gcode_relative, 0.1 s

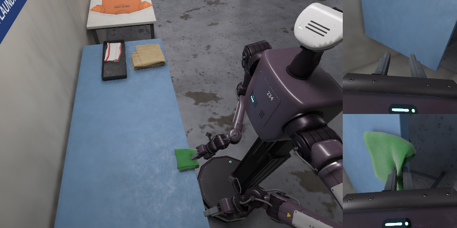R 341 -22 19, 66 3 -75, -75 -4 -66, 12. L 361 313 227, 71 3 -71, -70 -4 -71, 40. Base. Camera 540 447 1105, -8 -60 -80, -99 13 0

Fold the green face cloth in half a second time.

T1 G91 G1 X0.3 Y0.0 Z3.4 A0.2 B0.0 C0.0 S5.9
